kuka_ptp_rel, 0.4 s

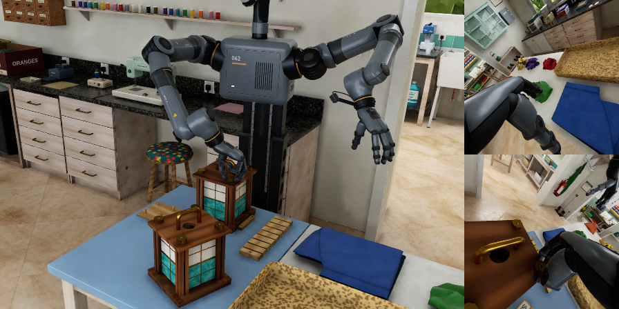R joints 94 35 -118 79 -21 41 86, 501 52 202, 1 -2 -100, -35 94 -3, 18, tips 15 29 123, 25 64 124, 6 64 124, -13 40 61. L joints 39 124 -52 116 -102 52 -110, 452 474 339, -1 0 -100, -71 -70 1, 96, tips 17 13 122, 29 -106 123, 6 -107 125, -18 -107 121. Torso joints 782. Base. Camera 1789 486 824, -88 -30 -37, -33 94 3

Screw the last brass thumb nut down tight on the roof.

R: PTP_REL {A1 12.85, A2 1.00, A3 -14.03, A4 19.03, A5 5.59, A6 -36.93, A7 35.42}
R: GRIP(3.8)
R: SET_thumb({thumb_x -1.3, thumb_y -8.6, thumb_z 3.8})
R: SET_index({index_x 0.0, index_y 3.1, index_z 0.8})
R: SET_middle({middle_x 0.0, middle_y 4.3, middle_z 1.3})
R: SET_ring({ring_x -0.1, ring_y 0.5, ring_z -2.8})
L: PTP_REL {A1 -0.03, A2 -0.03, A3 -0.06, A4 -0.10, A5 0.03, A6 -0.10, A7 -0.08}
